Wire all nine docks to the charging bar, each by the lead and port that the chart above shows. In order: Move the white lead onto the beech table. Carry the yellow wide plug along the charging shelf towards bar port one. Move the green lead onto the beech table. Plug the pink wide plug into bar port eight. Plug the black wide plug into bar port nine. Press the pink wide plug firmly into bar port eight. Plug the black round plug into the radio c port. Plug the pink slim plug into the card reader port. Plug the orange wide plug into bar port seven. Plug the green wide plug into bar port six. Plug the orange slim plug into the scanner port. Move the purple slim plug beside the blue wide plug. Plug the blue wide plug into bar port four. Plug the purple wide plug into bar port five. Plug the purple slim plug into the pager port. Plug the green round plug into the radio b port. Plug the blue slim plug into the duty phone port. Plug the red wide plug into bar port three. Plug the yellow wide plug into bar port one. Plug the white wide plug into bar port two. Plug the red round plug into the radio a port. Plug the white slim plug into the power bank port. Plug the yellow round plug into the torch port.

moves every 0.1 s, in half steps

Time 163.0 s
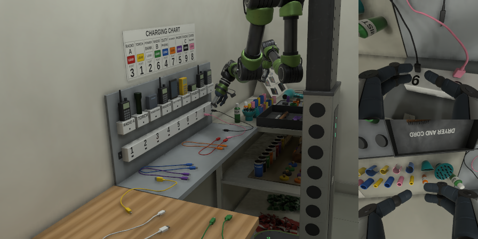C515 R621601815480597511452500412021t500480630i512518631m488518631e633572712 L546623765479590539437518425021t500520629i512482631m488481631e575559671

hold
L514482487t500504500i500495500m500496500
L527460474
L534426456498502498500
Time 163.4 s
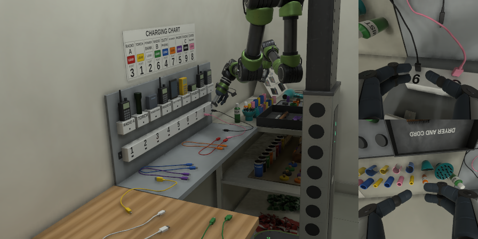C515 R621601816480597511452500412021t500480630i512518631m488518631e633572712 L547620764479590538437518424027t500523629i512479631m488479631e576560669

L527402443498504498500
L502400422497510496500
L476424407497514496500
L449496415493512495500
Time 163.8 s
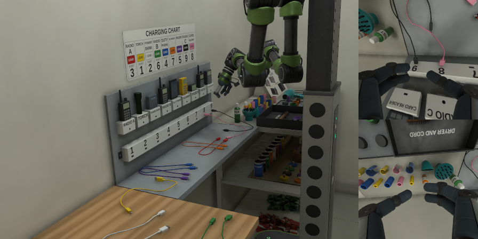C515 R621601815480597511452500412021t500480630i512518631m488518631e633572712 L550606754482591538435518427029t500524629i512477631m488477631e576565658

L436564436489506494500
L434604467487502495500
L440602488
L454576504
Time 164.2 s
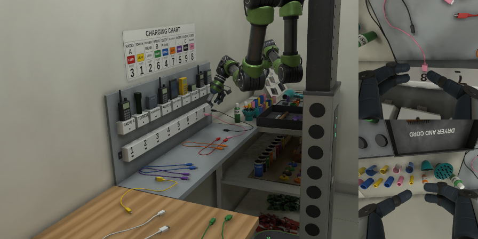C515 R621601815480597511452500412021t500480630i512518631m488518631e633572712 L538618744487594533432516428030t500524629i512477631m488477631e573567654

L464552505
L478528504
hold
hold
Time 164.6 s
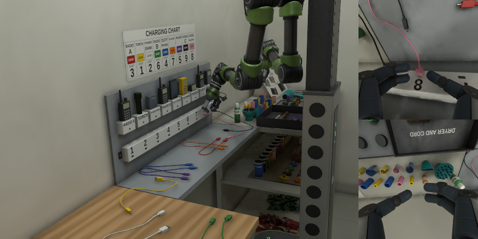C515 R621601815480597511452500412021t500480630i512518631m488518631e633572712 L534625746487594533432515428030t500524629i512477631m488477631e571566656

hold
hold
L495506503500508500500
L488514509500514500500
